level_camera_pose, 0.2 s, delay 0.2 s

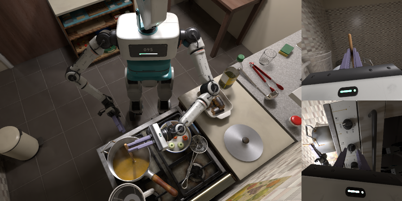R -203 1184 426, 50 0 -86, 25 96 15, 40. L -105 848 219, -91 -16 -39, -40 0 92, 11. Base. Camera 1978, -1 88 48, 100 1 0
R449796356550500414525596515040 L474712305409484461460500592011 B500500500

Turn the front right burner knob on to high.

L470712296411485456456500590000
